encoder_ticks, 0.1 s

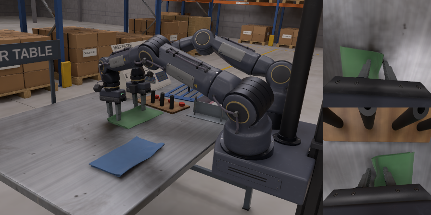R joints -9 75 6 39 -25 78 -68, 637 -78 17, -12 0 -99, -99 3 12, 34. L joints -8 76 4 37 -22 79 -75, 642 92 17, -12 0 -99, 99 -4 -12, 34. Torso joints 541. Base. Camera -160 1011 491, 50 -80 -33, -84 -54 5
1947,2905,2119,2494,1768,2931,1273,34,1952,2912,2091,2468,1793,2945,1197,34,541,0,0,2048

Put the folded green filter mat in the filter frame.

1948,2906,2119,2496,1768,2929,1274,30,1952,2910,2090,2474,1793,2940,1198,33,541,0,0,2048
